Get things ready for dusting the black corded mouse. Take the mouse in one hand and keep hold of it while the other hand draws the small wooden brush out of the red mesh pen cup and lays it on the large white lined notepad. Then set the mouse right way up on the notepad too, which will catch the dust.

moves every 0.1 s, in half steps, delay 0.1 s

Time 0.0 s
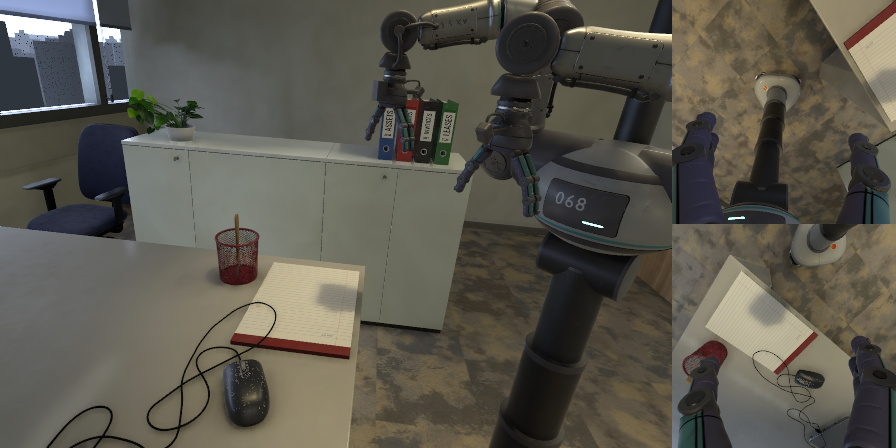C522 R526530425500600500562500422083t500450596i508549597m492549597e581482419 L553535368500600500438500578083t500550596i508451597m492451597e604502348

hold
R500502500 L500502500
R500512500e500512500 L500510500e500512500
R502524501e500524500 L500522500e500524500
R502534501e500536500 L502534501e500536500
R500542500e500542500 L502544501e501542498
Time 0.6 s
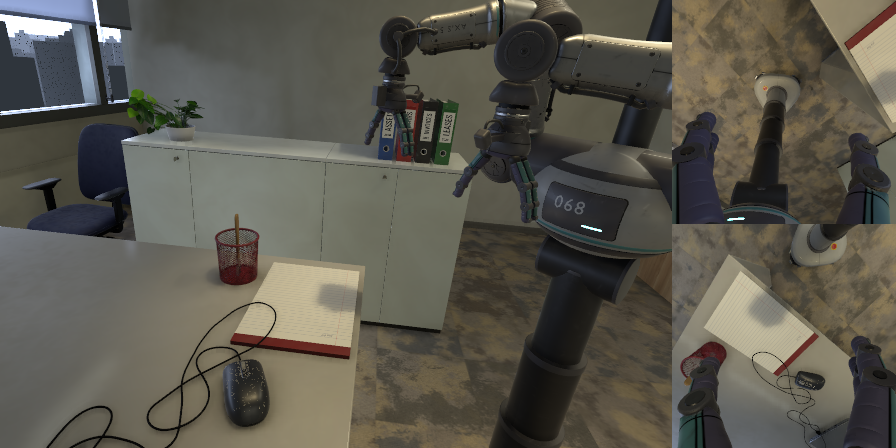C522 R526533425500600500562500422083t500450596i508549597m492549597e581484419 L553538368500600500438500578083t500550596i508451597m492451597e603504348

R500550500e498546499 L500552500e501546498
R500552500e499544497 L500552500e499546497
R500544500e500542500 L500544500e501542498
R502540501e500542500 L500540500e500540500
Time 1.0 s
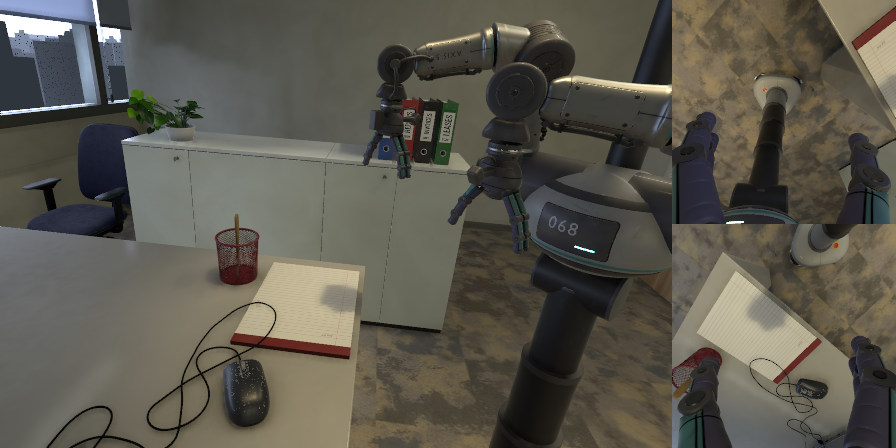C522 R526543425500600500562500422083t500450596i508549597m492549597e580494419 L553548368500600500438500578083t500550596i508451597m492451597e603514347

R502540501e500542500 L502540501e500542500
R500542500e500542500 L502542501e500542500
R500540500e500542500 L500540500e500542500
R500540500e500542500 L500540500e500542500
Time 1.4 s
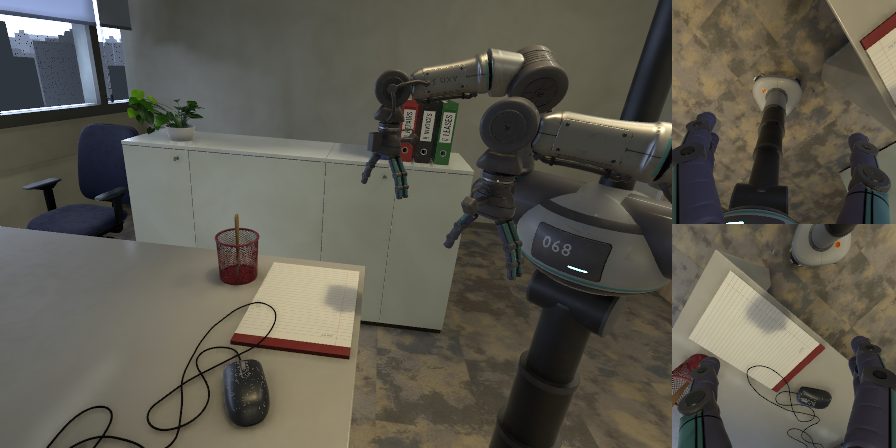C522 R526552425500600500562500422083t500450596i508549597m492549597e580502419 L553557368500600500438500578083t500550596i508451597m492451597e604522347

R500542500e500542500 L500542500e500542500
R502542501e500542500 L502542501e500542500
R502542501e500542500 L502540501e500542500
R500540500e500542500 L500538500e500542500
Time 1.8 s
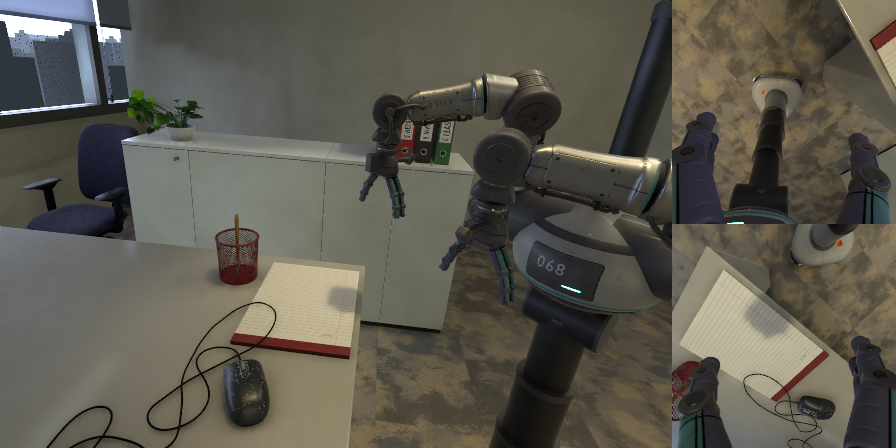C522 R526561425500600500562500422083t500450596i508549597m492549597e580511419 L553566368500600500438500578083t500550596i508451597m492451597e603531347

R500540500e500542500 L500540500e500542500
R500542500e500542500 L500542500e500542500
R502540501e500542500 L500542500e500542500
R502538501e502542501 L500540500e500540500
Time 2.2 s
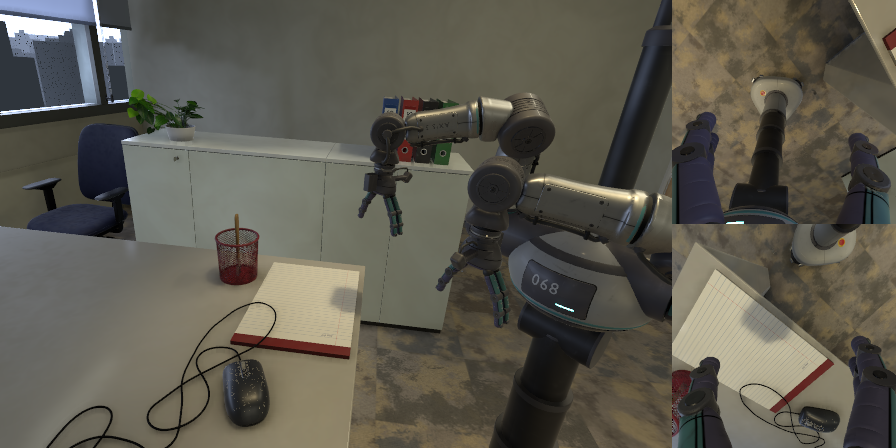C522 R526570425500600500562500422083t500450596i508549597m492549597e580520419 L553575368500600500438500578083t500550596i508451597m492451597e603540347

R500534500e501540503 L502534501e501538503
R500524500e501536503 L502524501e500534504
R500512500e501522503 L500512500e500520504
hold
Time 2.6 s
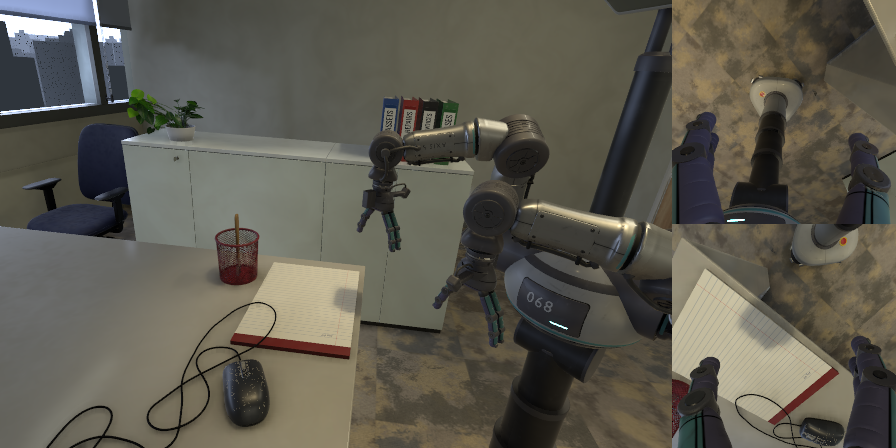C522 R526577425500600500562500422083t500450596i508549597m492549597e581529419 L553582368500600500438500578083t500550596i508451597m492451597e604549347

hold
hold
hold
R492506494494508499500
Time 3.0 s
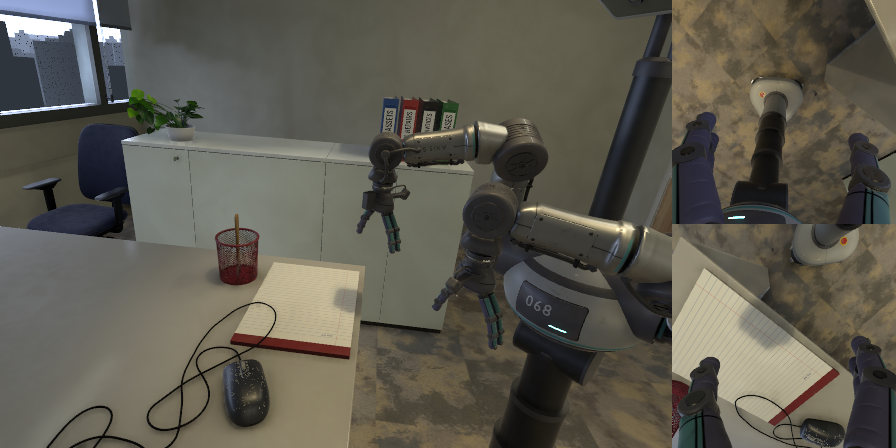C522 R526577425500600500562500422083t500450596i508549597m492549597e581530419 L553583368500600500438500578083t500550596i508451597m492451597e604549348

R479512484486518498500
R462520472477534494500
R450526461467546489500
R443528456465552486500
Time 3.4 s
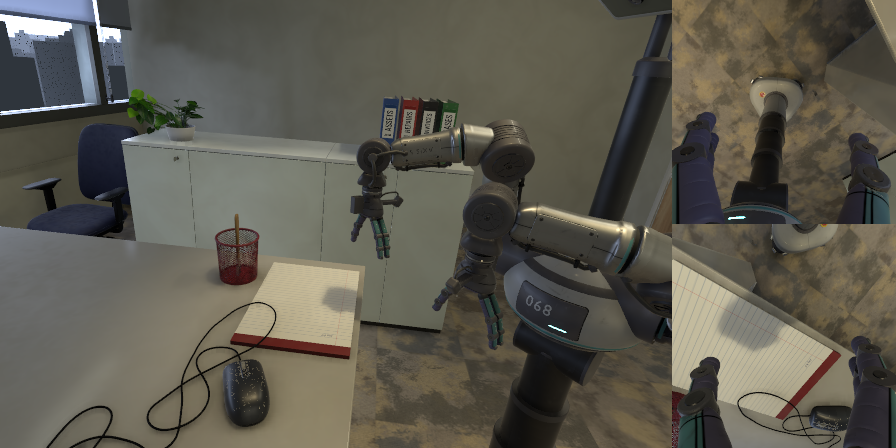C522 R518581420502599484543484411083t500450596i508549597m492549597e572531420 L553583368500600500438500578083t500550596i508451597m492451597e604549348

R444528454466552482500
R445526452466554478500
R445526452466556473500
R447524453468554470500
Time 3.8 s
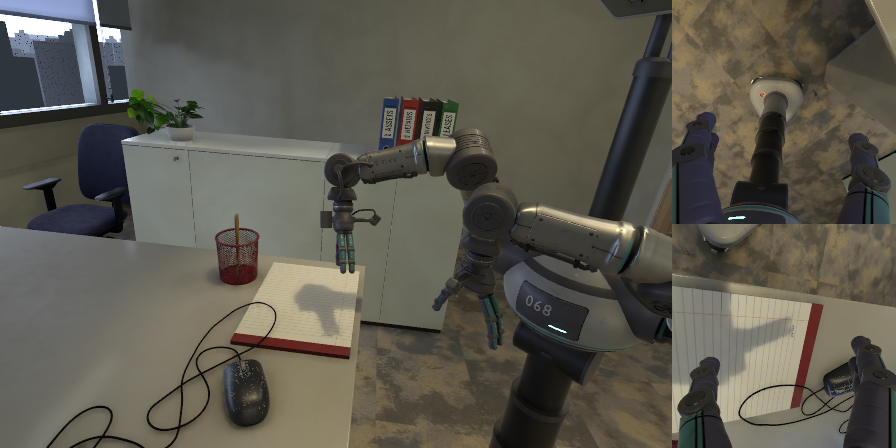C522 R506587409506591458501458409083t500450596i508549597m492549597e558537422 L553583368500600500438500578083t500550596i508451597m492451597e604549348

R450522455470552469500
R454520457473550468500
R458518457473550468500
R460518457474550466500
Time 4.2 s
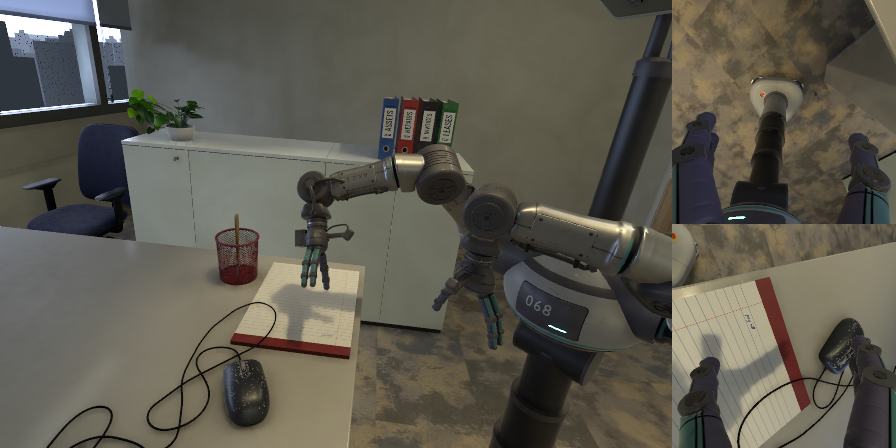C522 R496591399506578438458445427083t500450596i508549597m492549597e548545423 L553583368500600500438500578083t500550596i508451597m492451597e604549348

R459516455476550462500e465534510
R460514453476550460500
R462512454475550460500
R465512453473548459500 L502500501
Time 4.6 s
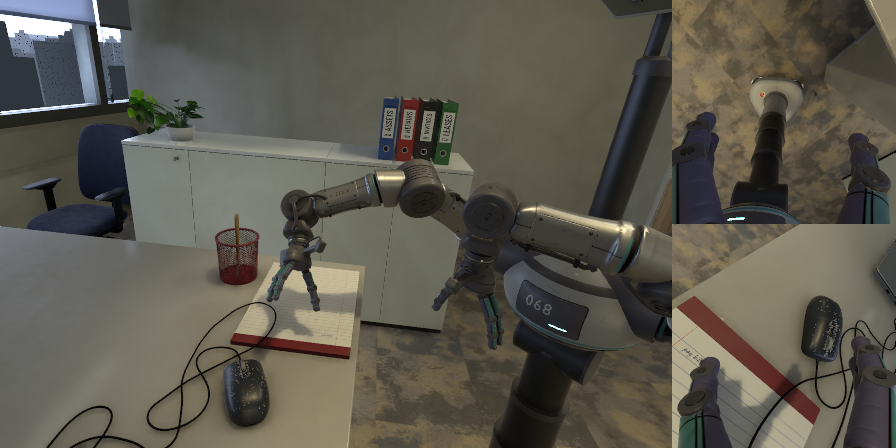C522 R489594390502566425426450454083t500450596i508549597m492549597e542551425 L552583368500600500438500578083t500550596i508451597m492451597e604549348

R465510453473548459500
R465508451473548459500
R465508451472546456500
R469508453471542458500
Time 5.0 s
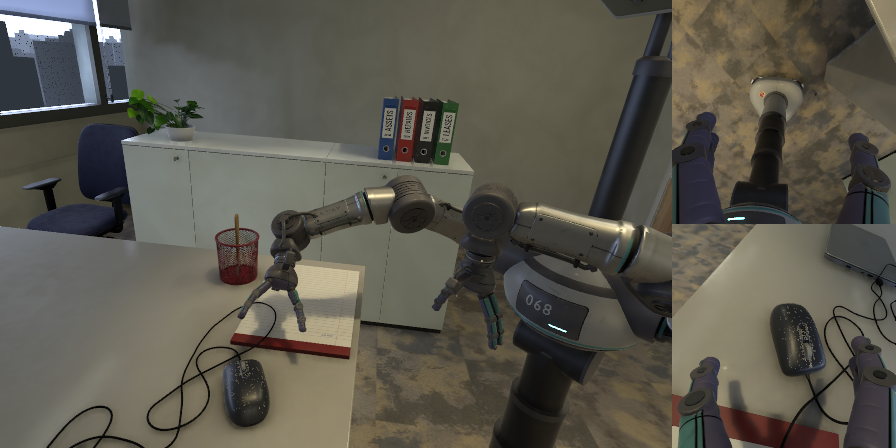C522 R481596380492550414404472493083t500450596i508549597m492549597e538559424 L553583368500600500438500578083t500550596i508451597m492451597e604549348

R473506459473536463500
R480504467478528472500
R486502478484518482500
R494502489493508490500
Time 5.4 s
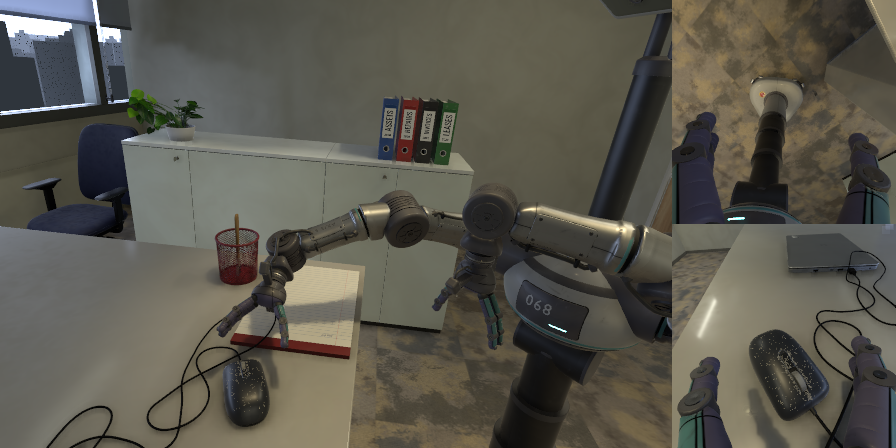C522 R475597372481537409402497519083t500450596i508549597m492549597e536565422 L553583368500600500438500578083t500550596i508451597m492451597e604549348

R499500497497502497500
hold
hold
R498510495
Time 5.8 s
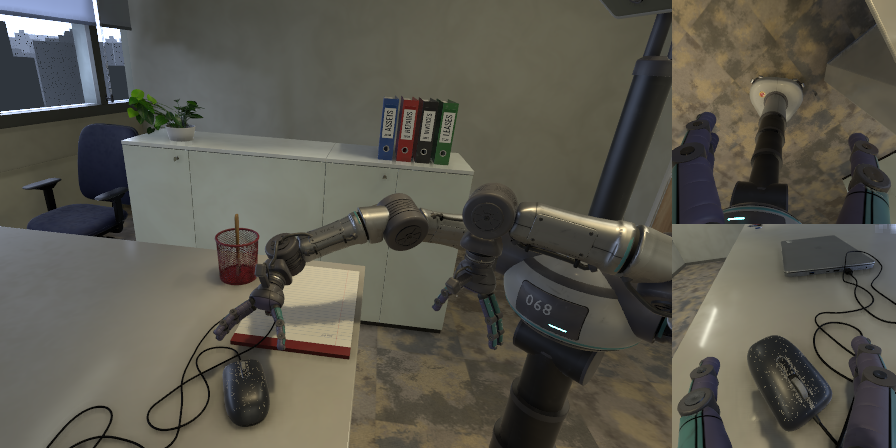C522 R475597371480536409402501521083t500450596i508549597m492549597e535567422 L553583368500600500438500578083t500550596i508451597m492451597e604549348

R496522489
R495538482502502501500
R494550480
R495550482
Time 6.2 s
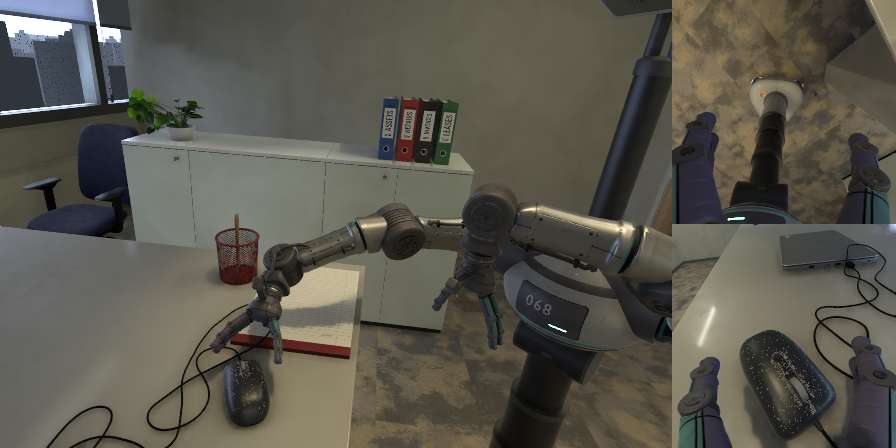C522 R474603368480536409402500522083t500450596i508549597m492549597e535571421 L553583368500600500438500578083t500550596i508451597m492451597e604549348

R496544489
R498532495
R499518497
R500508500
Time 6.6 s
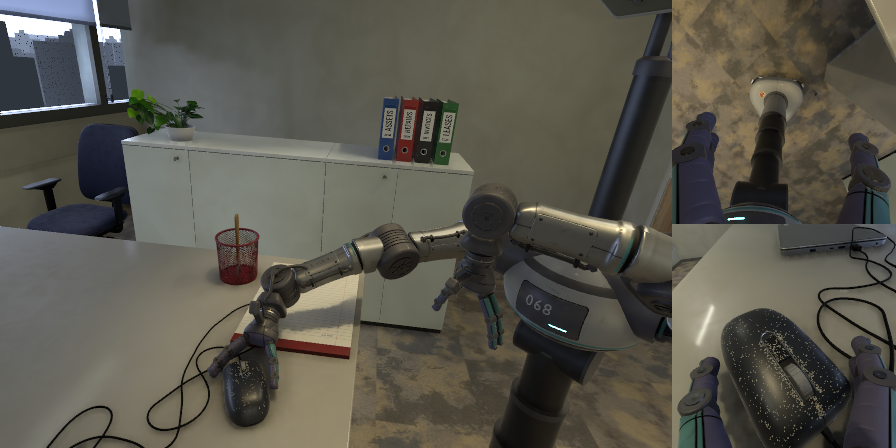C522 R473611366480536409402500522083t500450596i508549597m492549597e533582421 L553583368500600500438500578083t500550596i508451597m492451597e604549348

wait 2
Rt500502500i500498500m500498500
Rt500505500i500495500m500495500
Rt500508500i500492500m500492500
Rt500510500i500490500m500490500
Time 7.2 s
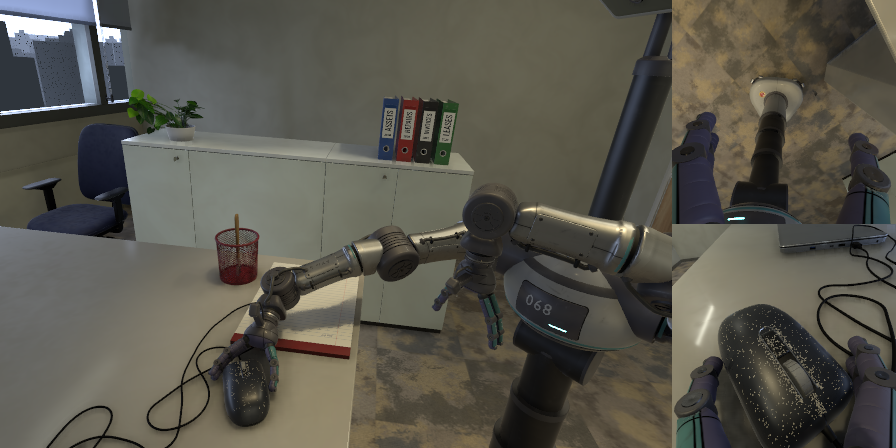C522 R473612366479536409402500522081t500453596i508546597m492546597e533583421 L553583368500600500438500578083t500550596i508451597m492451597e604549348

Rt500507500i500489499m500492500
Rt500497500i500489500m500503500
Ri500489500
Rt500496500i500493500m500502500
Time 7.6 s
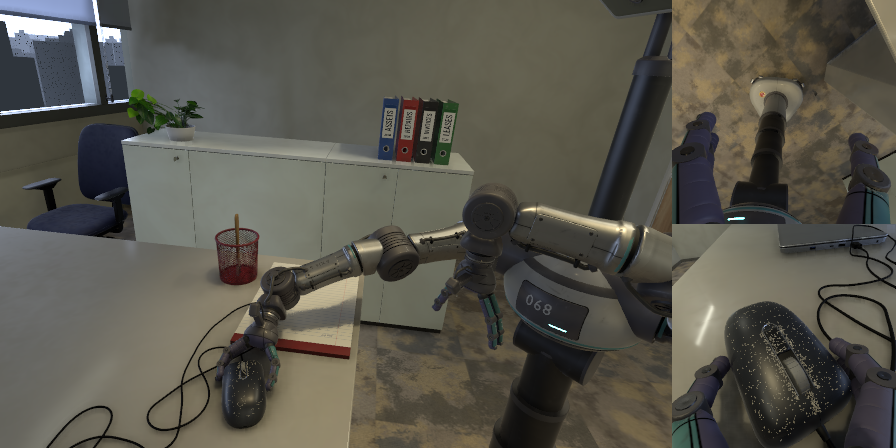C522 R473612366480536409402500522069t500457596i508533597m492542597e533583421 L553583368500600500438500578083t500550596i508451597m492451597e604549348

Rt500511502m500489501
Rt500522502i500491500m500481501
Rt500529499i500485498m500476499
Ri500482497m500482499
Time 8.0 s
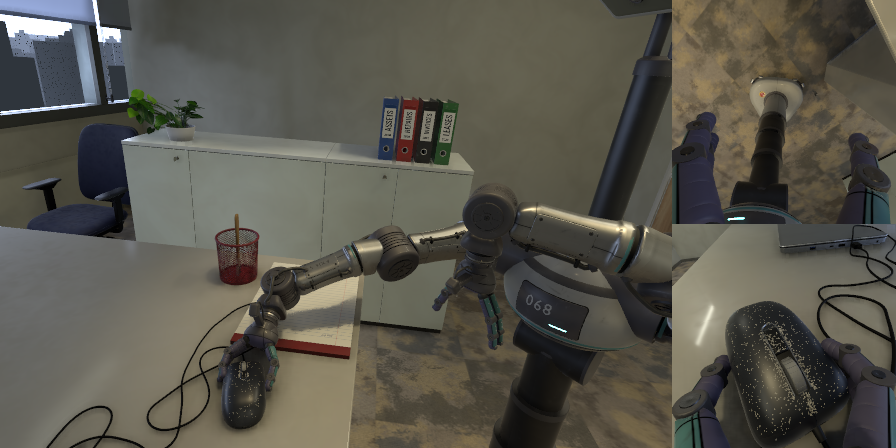C522 R473612366479536409402500522061t500460597i508529597m492536597e533583421 L553583368500600500438500578083t500550596i508451597m492451597e604549348

Rt500526497i500480496m500481499
Ri500480496
R500500500500500500500t500526497m500482499
hold
hold
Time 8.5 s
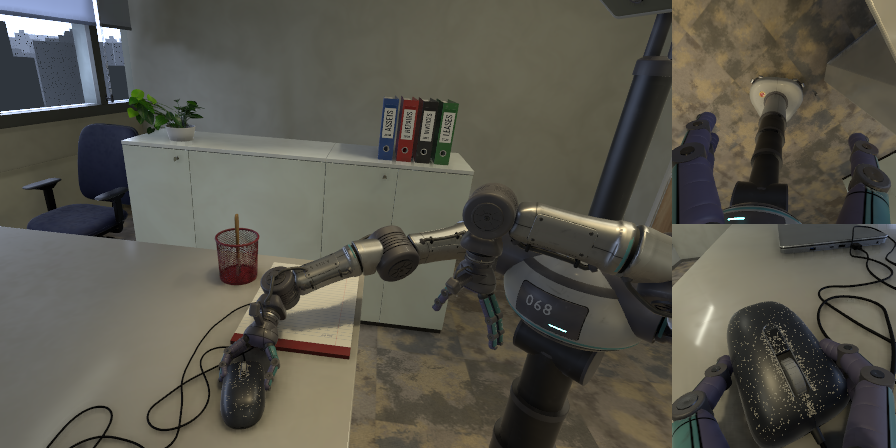C522 R473612366479536409402499522058t500461597i508528597m492534597e533584421 L553583368500600500438500578083t500550596i508451597m492451597e604549348

R504492502 L493500501504508506500
R506480505 L485500504508518512500
R513460510500496500500t500527497i500478495m500479498 L472498507513530519500
R520448518499492502500t500528495 L464498512516540527500
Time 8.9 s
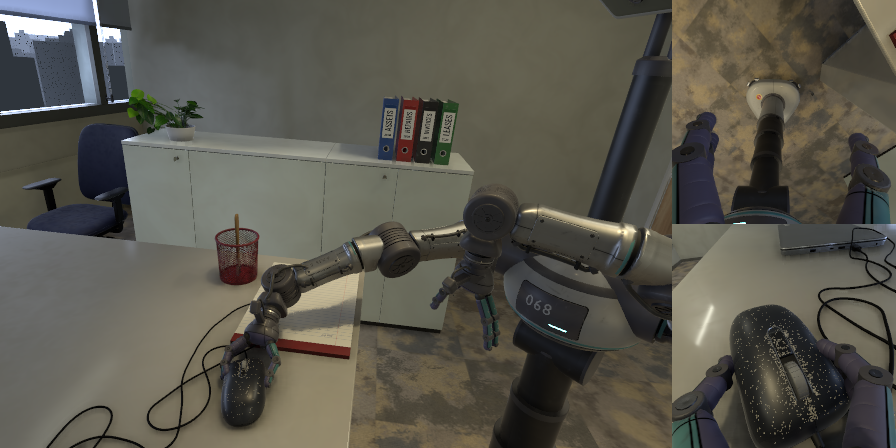C522 R473610366479536409402500522056t500462596i508526596m492533597e534580421 L551583368496600503443495582083t500550596i508451597m492451597e604550347

R532452530501482503500 L457500513517548534500
R545464541501472503500 L454500514517552539500
R552476550501464503500 L453500511514550542500
R556484555501460503500 L455500512511548543500
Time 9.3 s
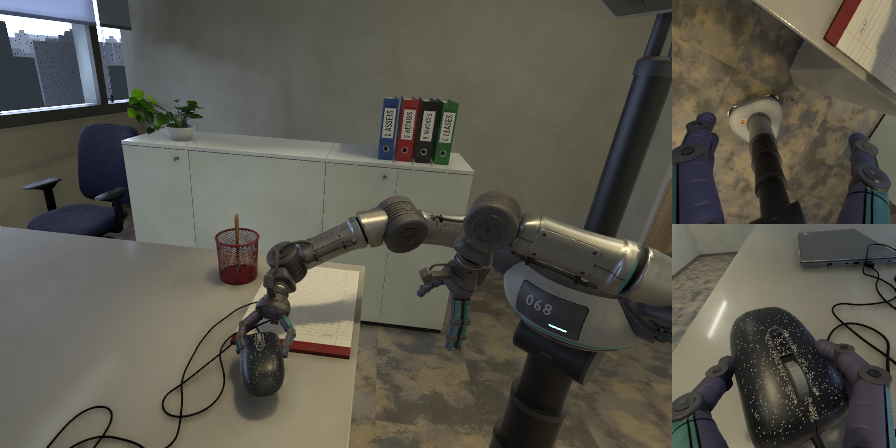C522 R480601372490536407400498510055t500463596i508525596m492532597e535567422 L542583371477595520476475594083t500550596i508451597m492451597e602554343

R557486557502458501500 L454500514509546546500
R558486555501458498500 L452502513509546548500
R553486551499462497500 L453502511506542549500
R548488544499466497500 L455502512505538551500
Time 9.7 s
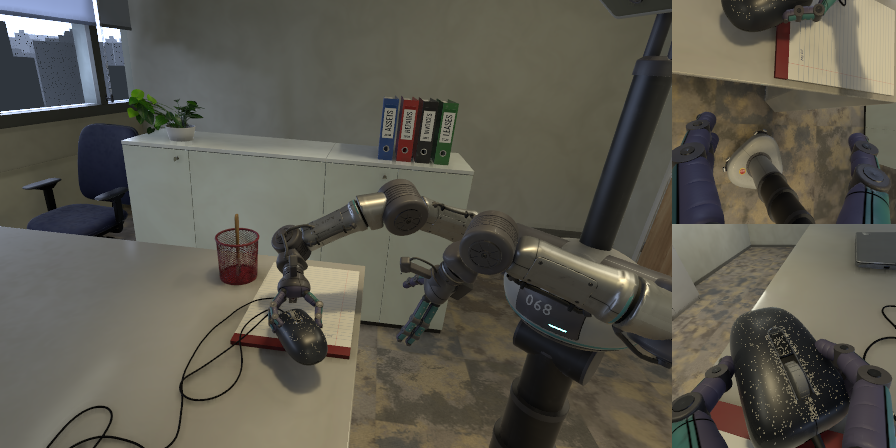C522 R492598384518537409402497480055t500463596i508525596m492532597e536561427 L531583374457582538519467592083t500550596i508451597m492451597e601561340

R534492531499476497500 L453502511503536554500
R518496517499486497500e499498513 L451504510501536555500
R507498508e499498511 L453504511499530555500
L457504511498524552500
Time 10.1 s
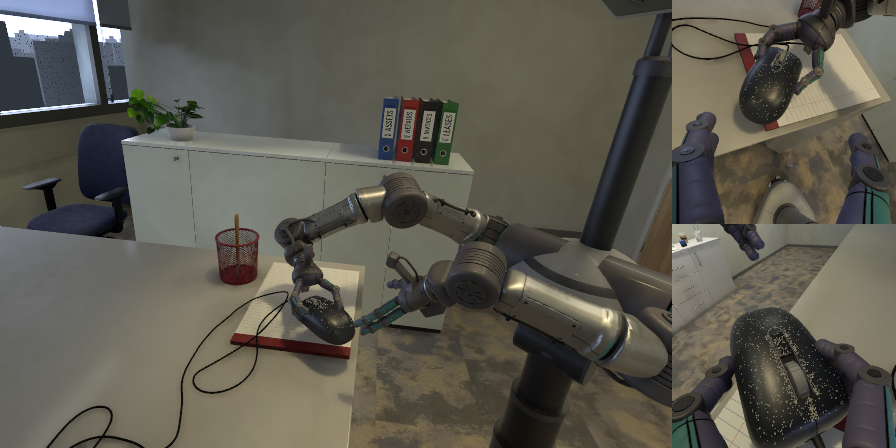C522 R500596391535536413407499462055t500463596i508525596m492532597e536559430 L521583377442561554554479582083t500550596i508451597m492451597e598571339

L470502508499518541500
L480502506498512528500
L489502504500506515500
hold
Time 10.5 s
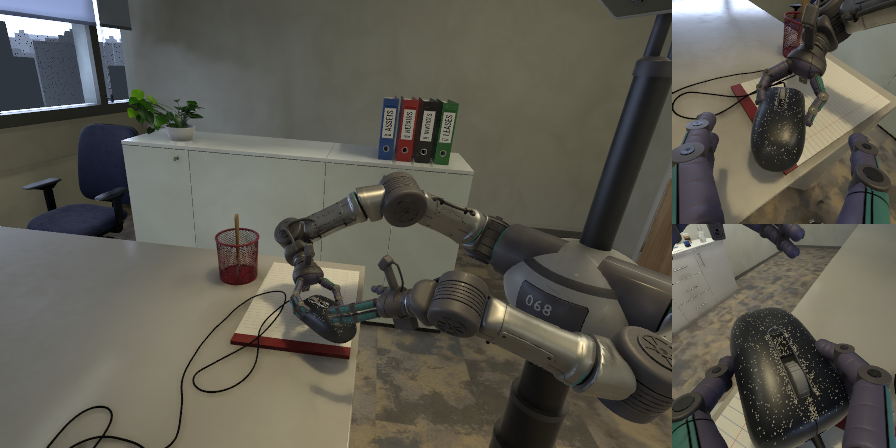C522 R500596391535536413408499462055t500463596i508525596m492532597e536558430 L513584379434541563569500573083t500550596i508451597m492451597e595580342

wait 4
L502498501
hold
hold
hold
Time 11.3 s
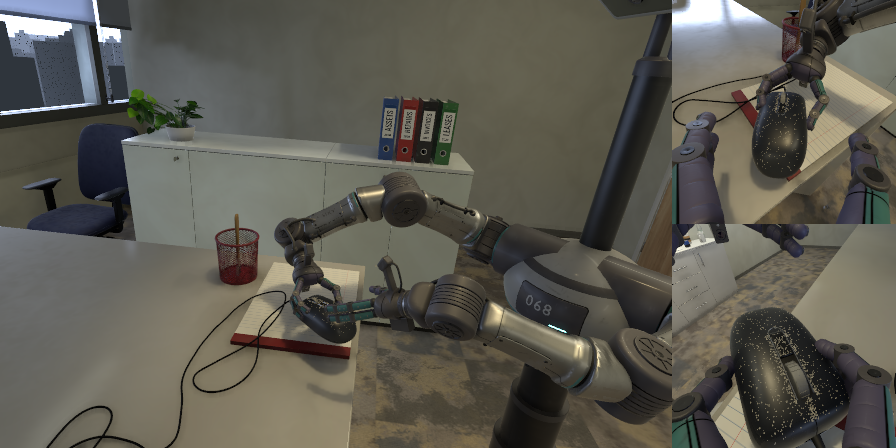C522 R500596391535536413408499462055t500463596i508525596m492532597e536559430 L513584379434541563569500573083t500550596i508451597m492451597e595580342

L497506503501502498500t500496500i500504500m500504500
L493514506503502499500t500496501i500502501m500502501
L488528512504502500500t500489503i500508502m500508502
L482538516507504499500t500499500i500501500m500501500
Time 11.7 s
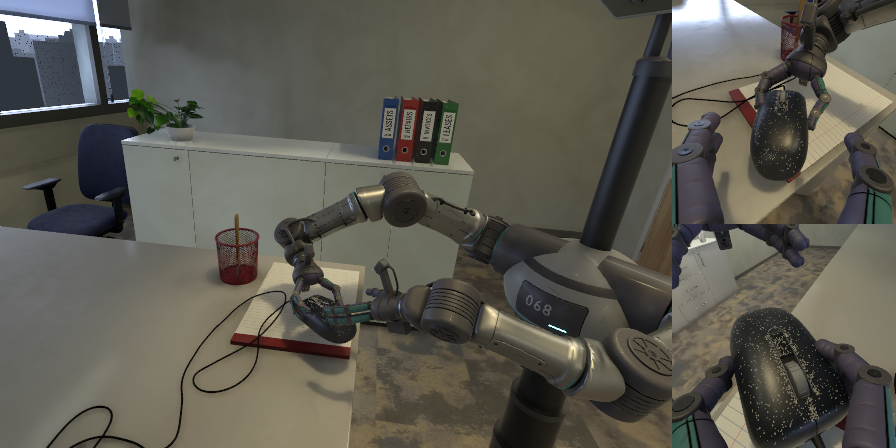C522 R500596391535536413408499462055t500463596i508525596m492532597e536559430 L512586380434540564570499572083t500547597i508453597m492453597e594581343

L479542517508504497500t500497501i500503501m500503501
L481538518507502499500t500489502i500509502m500509502
L487532514504502500500t500501499i500500499m500500499
L490524511t500496500i500503500m500503500
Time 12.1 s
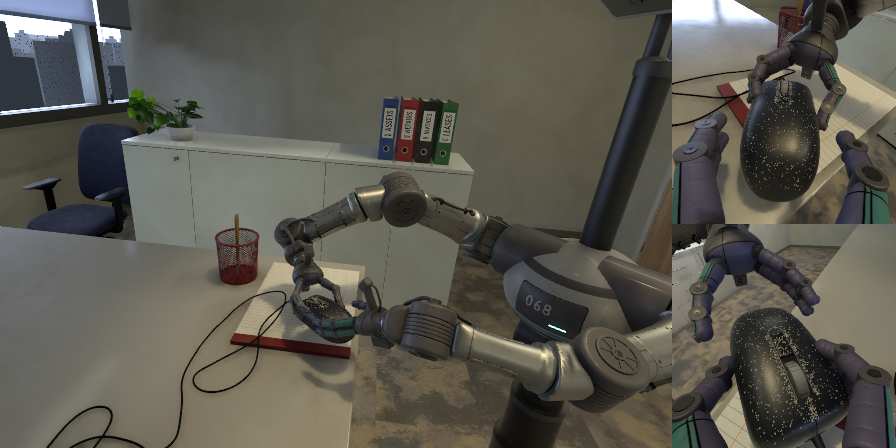C522 R500596391535536413408499462055t500463596i508525596m492532597e536558430 L508594383436537567571494570069t500539599i508459599m492459599e591585350

L495516506t500507497i500494498m500494498
L498508504i500497498m500497498
L499502502
Li500499499m500499499
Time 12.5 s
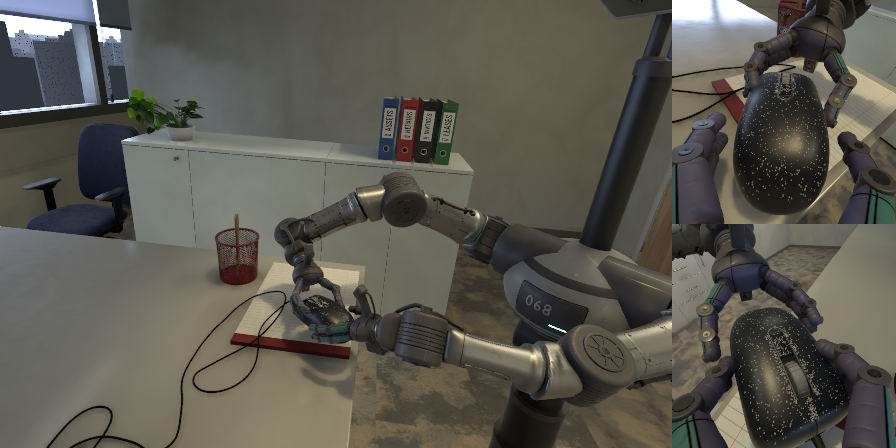C522 R500596391535536413408499462055t500463596i508525596m492532597e536559430 L507597385437537568572494570076t500544596i508457597m492457597e589587353

hold
Lt500496500i500502500m500502500
Lt500493500i500506500m500506500
Lt500490500i500509500m500509500
Lt500490500i500511500m500511500
Lt500492500i500511500m500511500
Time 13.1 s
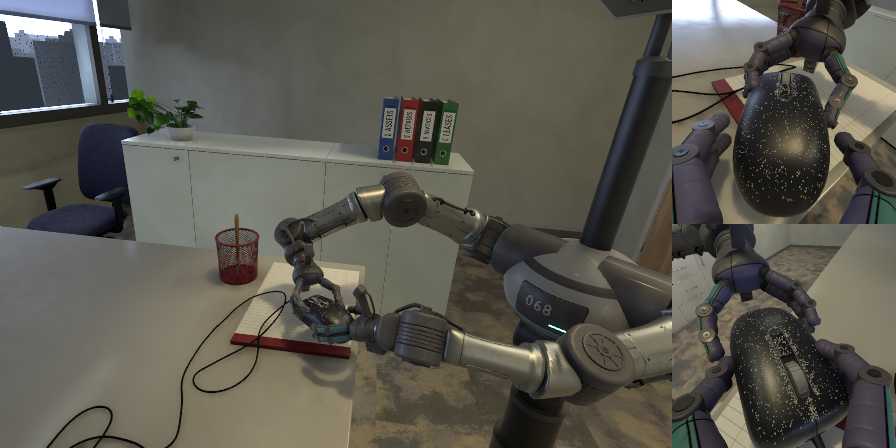C522 R500596391535536413408499462055t500463596i508525596m492532597e536559430 L507597385437537568572494570064t500537596i508462597m492462597e589587354

Lt500494500i500512500
Lt500502501i500502501m500504501
Lt500491501i500508500m500511500
Lt500481499i500514499m500517499
Lt500478498i500516499m500518499
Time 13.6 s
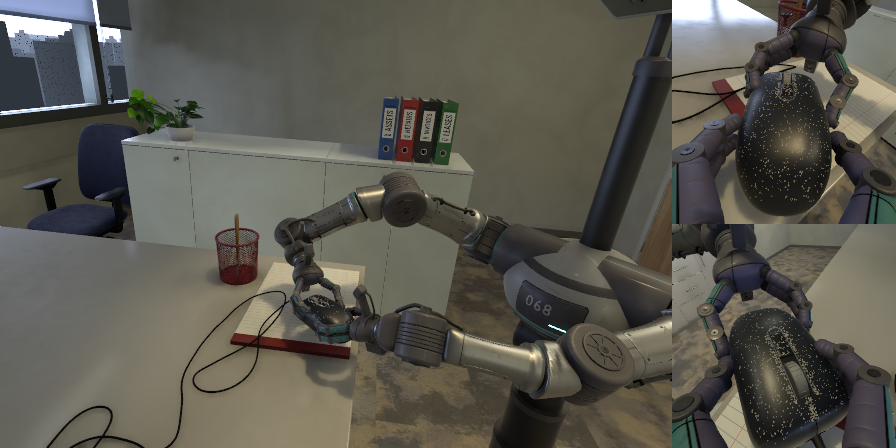C522 R500596391535536414408499462055t500462596i508525597m492532597e536559430 L507597385437537568571494570056t500535597i508469597m492466597e589587354

Lt500476496i500519497m500522497
Lt500476495i500519497m500523497
hold
Li500519497
hold
Rt500522499i500485497m500485499
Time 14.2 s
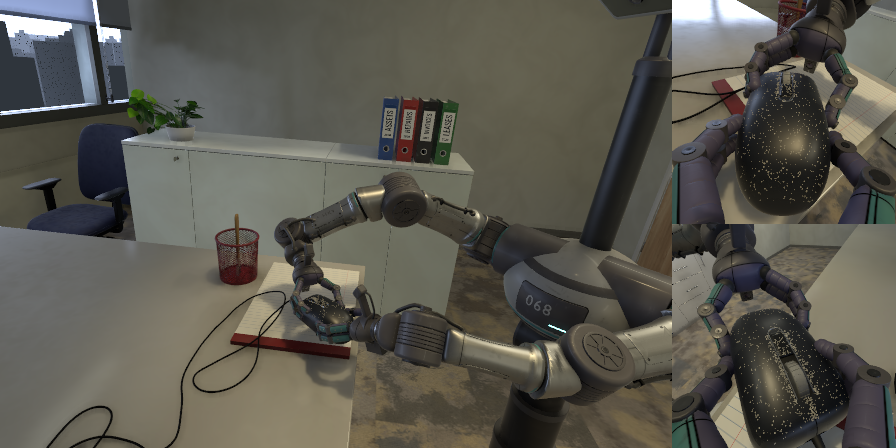C522 R500596391535536413408499462055t500462596i508525597m492532597e536559430 L507597385437537568571494570054t500533596i508470597m492467597e589587354

Rt500507500i500495499m500495500
Rt500499500i500501500m500501500
hold
Ri500501500m500501500
Rt500499500i500501500m500501500
Rt500498500i500503500m500503500
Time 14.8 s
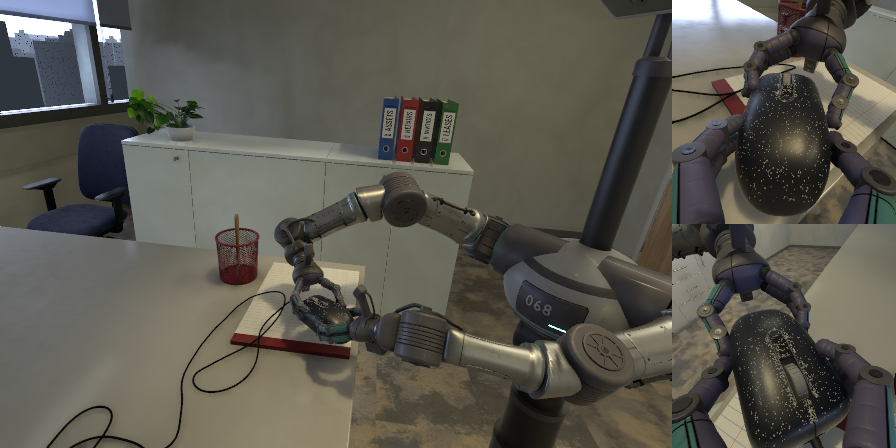C522 R500596391535536413408499462059t500460595i508526596m492534597e536558430 L507597385437537568571494570054t500533596i508470597m492467597e589587354

Rt500495500i500509500m500506500
Rt500496500i500513500m500507500
Rt500500501m500505500
Rt500503501m500502500
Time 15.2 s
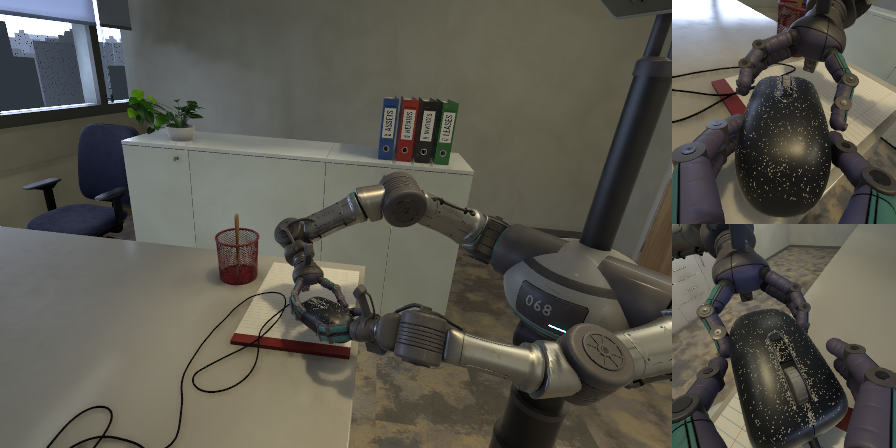C522 R500596391535536413408499462070t500456595i508535597m492540597e536558430 L507597385437537568572494570054t500533596i508470597m492467597e589587354

Rm500499500
R500498500m500499500
R495492506t500497500i500504500m500503500
R487484514t500493500i500508500m500507500
R475472526t500492500i500509500m500509500
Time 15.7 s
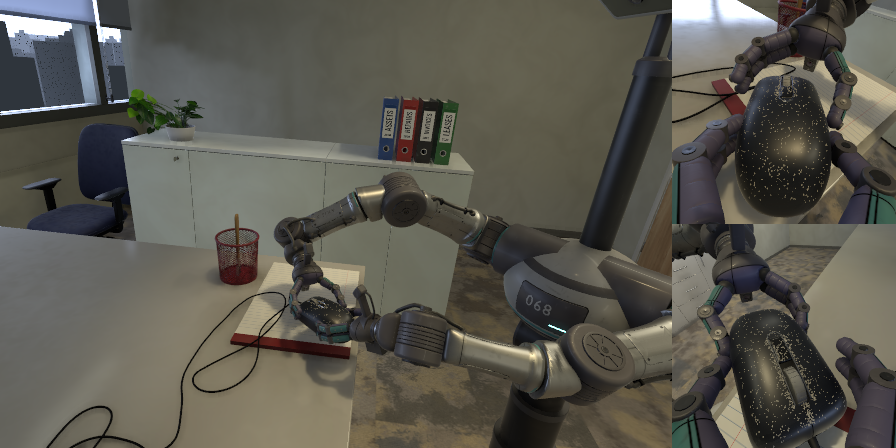C522 R500596392535536413408499462070t500458596i508540597m492540597e536559431 L507597385437537568572494570054t500533596i508470597m492467597e589587354

R465462537499502502500t500494500
R464464549499510502500i500503500
R466470559497518501500t500503500i500497500m500498500
R469476572493528501500t500508500i500493500m500493500
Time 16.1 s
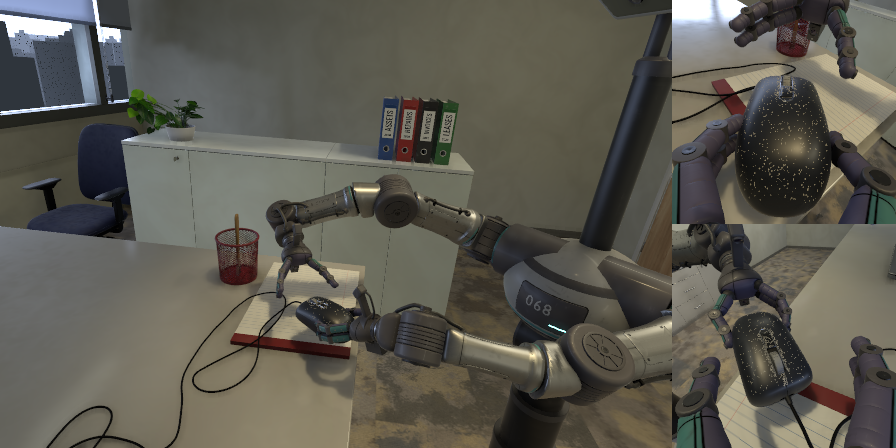C522 R493589399532536412406498465083t500450596i508549596m492549597e533561436 L507597385437537568572494570054t500533596i508470597m492467597e589587354

R470480583490538502500t500511500i500490500m500490500
R469482591488544501500t500511500i500489500m500489500
R464484596487546500500t500509500i500489500m500489500
R460484596486548502500t500507500i500488500m500489500
